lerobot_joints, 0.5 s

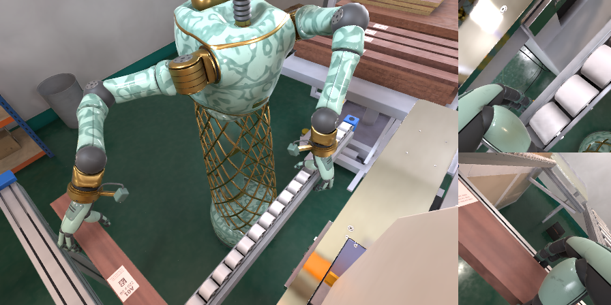R joints 101 127 78 110 -132 -73 67, 185 -562 933, 0 -1 -100, 21 -98 1, 64, tips 13 1 105, 18 76 105, 4 79 105. L joints 119 -14 38 86 -52 -42 84, 361 -34 889, -47 -10 -87, -86 -18 48, 64, tips 13 -1 105, 18 -76 105, 4 -79 105. Torso joints 705. Camera 598 -413 1491, -56 33 -76, 58 81 -8
{"right_j1.pos": 101.5, "right_j2.pos": 127.0, "right_j3.pos": 78.0, "right_j4.pos": 109.8, "right_j5.pos": -131.5, "right_j6.pos": -72.8, "right_j7.pos": 66.9, "right_grip.pos": 80, "right_thumb_x.pos": 12.9, "right_thumb_y.pos": 0.8, "right_thumb_z.pos": 104.7, "right_index_x.pos": 17.7, "right_index_y.pos": 76.5, "right_index_z.pos": 105.5, "right_middle_x.pos": 3.5, "right_middle_y.pos": 78.9, "right_middle_z.pos": 105.2, "left_j1.pos": 118.7, "left_j2.pos": -13.9, "left_j3.pos": 37.9, "left_j4.pos": 85.6, "left_j5.pos": -52.3, "left_j6.pos": -41.6, "left_j7.pos": 83.7, "left_grip.pos": 80, "left_thumb_x.pos": 12.9, "left_thumb_y.pos": -0.9, "left_thumb_z.pos": 104.7, "left_index_x.pos": 17.7, "left_index_y.pos": -76.5, "left_index_z.pos": 105.5, "left_middle_x.pos": 3.6, "left_middle_y.pos": -78.8, "left_middle_z.pos": 105.2, "t1.pos": 705.4}

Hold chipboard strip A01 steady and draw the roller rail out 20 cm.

{"right_j1.pos": 101.5, "right_j2.pos": 127.2, "right_j3.pos": 78.1, "right_j4.pos": 109.9, "right_j5.pos": -131.5, "right_j6.pos": -72.8, "right_j7.pos": 66.8, "right_grip.pos": 63, "right_thumb_x.pos": 12.8, "right_thumb_y.pos": 8.6, "right_thumb_z.pos": 104.7, "right_index_x.pos": 17.6, "right_index_y.pos": 74.3, "right_index_z.pos": 105.4, "right_middle_x.pos": 3.6, "right_middle_y.pos": 68.8, "right_middle_z.pos": 105.2, "left_j1.pos": 118.8, "left_j2.pos": -13.9, "left_j3.pos": 37.8, "left_j4.pos": 86.0, "left_j5.pos": -52.4, "left_j6.pos": -41.4, "left_j7.pos": 83.9, "left_grip.pos": 66, "left_thumb_x.pos": 12.9, "left_thumb_y.pos": -8.7, "left_thumb_z.pos": 104.7, "left_index_x.pos": 17.7, "left_index_y.pos": -76.2, "left_index_z.pos": 105.4, "left_middle_x.pos": 3.6, "left_middle_y.pos": -73.8, "left_middle_z.pos": 105.3, "t1.pos": 705.4}
